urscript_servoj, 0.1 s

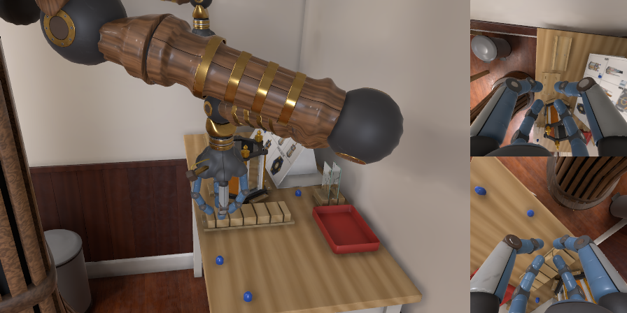R joints 56 78 -121 140 57 -80 28, 393 -176 111, 0 0 -100, 47 88 0, 34, tips 0 -27 179, 27 -1 179, 0 27 179, -27 0 179. L joints 59 94 -95 103 92 -84 -113, 677 346 301, 0 -1 -100, 92 40 0, 39, tips 0 29 179, 29 0 179, 0 -29 179, -29 0 178. Torso joints 405. Camera -123 -893 694, 55 71 -44, 80 -60 3
servoj([0.9820, 1.3556, -2.1199, 2.4361, 1.0007, -1.3974, 0.4868]) # right
rq_move(211) # right
set_thumb([0.000, -0.027, 0.179]) # right
set_index([0.027, -0.001, 0.179]) # right
set_middle([0.000, 0.027, 0.179]) # right
set_ring([-0.027, 0.000, 0.179]) # right
servoj([1.0287, 1.6330, -1.6623, 1.7992, 1.6094, -1.4575, -1.9648]) # left
rq_move(204) # left
set_thumb([0.000, 0.029, 0.179]) # left
set_index([0.029, 0.000, 0.179]) # left
set_middle([0.000, -0.029, 0.179]) # left
set_ring([-0.029, 0.000, 0.178]) # left
set_torso([0.405])

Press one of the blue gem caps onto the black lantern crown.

servoj([1.0832, 1.3684, -2.2463, 2.4607, 0.8915, -1.3405, 0.4438]) # right
set_index([0.027, 0.000, 0.178]) # right
set_middle([0.000, 0.026, 0.179]) # right
set_ring([-0.026, 0.000, 0.179]) # right
servoj([1.0278, 1.6337, -1.6622, 1.7983, 1.6100, -1.4585, -1.9650]) # left
set_thumb([0.000, 0.030, 0.178]) # left
set_index([0.030, -0.001, 0.178]) # left
set_middle([-0.001, -0.029, 0.178]) # left
set_ring([-0.030, 0.000, 0.178]) # left
